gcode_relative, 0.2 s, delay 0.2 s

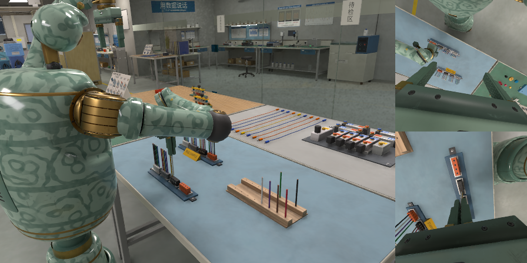R 406 -88 955, 1 0 -100, -97 23 -1, 4. L 333 104 1369, 0 0 -100, 0 100 0, 110. Base. Camera -286 -863 1405, 70 63 -34, 66 -75 -6

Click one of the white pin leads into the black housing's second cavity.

T1 G91 G1 X-0.9 Y0.6 Z-6.5 A0.0 B0.0 C0.0 S0.0
